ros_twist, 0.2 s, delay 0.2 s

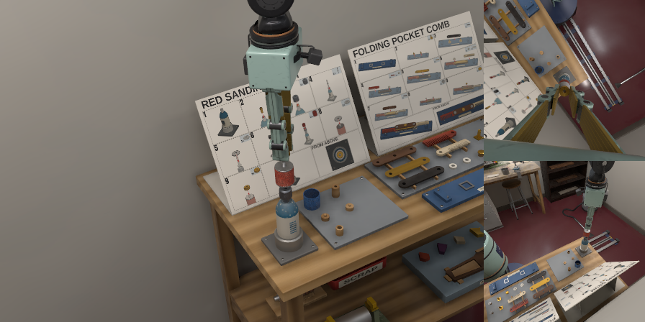R 716 -368 278, 0 0 -100, 67 74 0, 26. Camera 1191 562 994, -31 -75 -58, -89 44 -10

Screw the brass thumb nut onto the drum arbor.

twist: {linear: {x: 0.000, y: 0.000, z: -0.015}, angular: {x: 0.00, y: 0.00, z: 0.04}}
gripper: {position: 0.017}
